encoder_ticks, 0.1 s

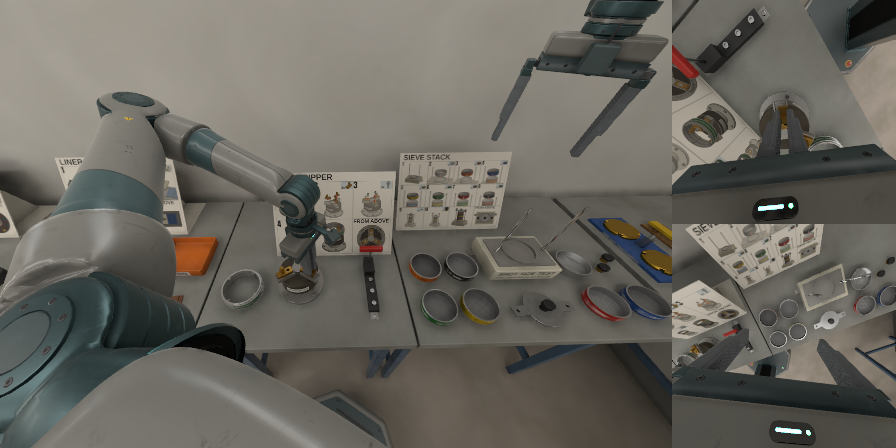R joints 120 14 -107 61 -60 97 -135, 704 -96 473, 0 0 -100, 0 -100 0, 128. L joints 101 59 -119 141 77 -73 -5, 393 279 140, 0 0 -100, -100 -3 0, 11. Torso joints 779. Base. Camera 126 41 684, 60 34 -72, 49 -87 0
3414,2203,834,2739,1360,3150,507,128,3193,2716,695,3653,2929,1212,1987,11,779,0,0,2048

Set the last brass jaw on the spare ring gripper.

3414,2203,834,2739,1360,3150,507,128,3193,2713,696,3643,2934,1213,1981,0,779,0,0,2048
